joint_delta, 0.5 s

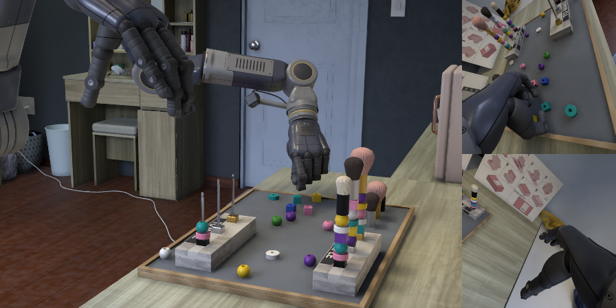R joints 0 28 12 119 2 -111 -12, 460 -244 1098, 0 0 -100, 100 0 0, 96, tips 15 -12 123, 21 106 124, 4 106 125, -13 107 122, -28 104 102. L joints 63 38 -51 55 66 -82 -92, 465 370 840, 0 -1 -100, -44 90 0, 16, tips 17 -25 106, 17 -69 108, 6 -43 74, -10 -40 66, -21 -39 59. Torso joints 698. Base. Camera 822 -856 1198, -37 90 -22, 92 38 1

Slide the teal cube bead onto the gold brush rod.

R500500500499500500500500 L474507504442510519453501t500500500i500500500m500500500r500500499l500500500 B500500500
